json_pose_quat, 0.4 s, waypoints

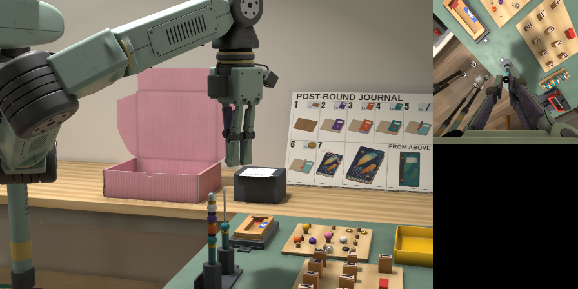R 639 -7 207, 0 1 -100, 78 -62 0, 11. Camera 898 -979 369, -28 95 -14, 96 29 0
{"arm": {"position": [0.639, -0.007, 0.207], "rotation": [0.002, -0.901, -0.434, -0.002], "gripper": 0.011}}

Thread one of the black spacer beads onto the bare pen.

{"arm": {"position": [0.628, -0.030, 0.196], "rotation": [0.003, -0.885, -0.465, 0.002], "gripper": 0.007}}
